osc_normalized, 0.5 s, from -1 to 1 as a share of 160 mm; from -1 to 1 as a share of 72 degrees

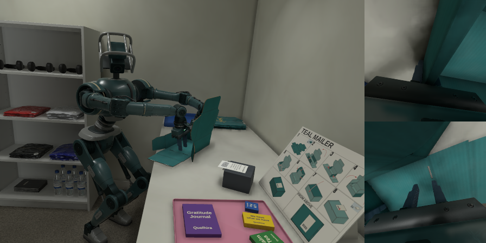R 538 -29 37, 7 20 -98, -13 -97 -20, 34. L 489 192 21, -28 -1 -96, -3 -100 1, 13. Base. Camera 1108 -1131 502, -45 85 -25, 87 48 7

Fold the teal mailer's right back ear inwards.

[0.002, -0.293, 0.006, 0.191, -0.016, -0.180, 0.99, 0.010, 0.002, 0.020, 0.000, -0.001, 0.004, 0.89, 0.000, 0.000, 0.000]
